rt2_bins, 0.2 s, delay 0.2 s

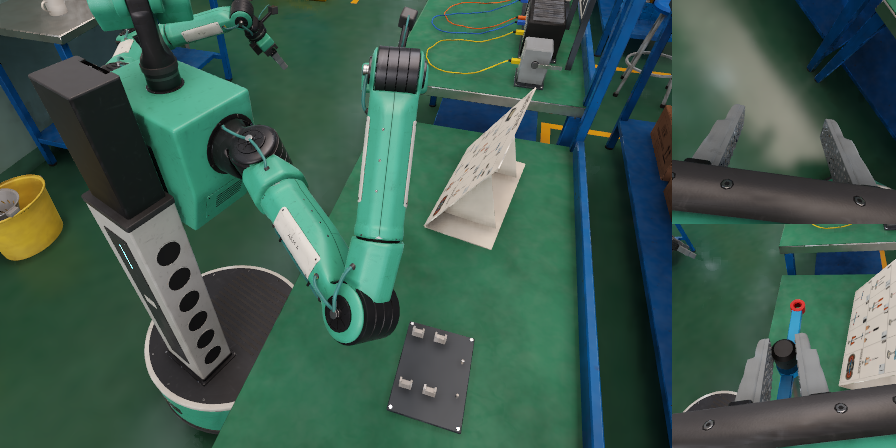R 277 -432 492, 72 45 -53, 54 -84 1, 20. L 642 247 210, 47 -21 -86, -43 -90 -2, 68. Base. Camera -424 -847 921, 55 44 -71, 61 -79 -2

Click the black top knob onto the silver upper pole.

0 127 128 125 128 128 128 255 128 128 128 128 128 128 97 128 128 128
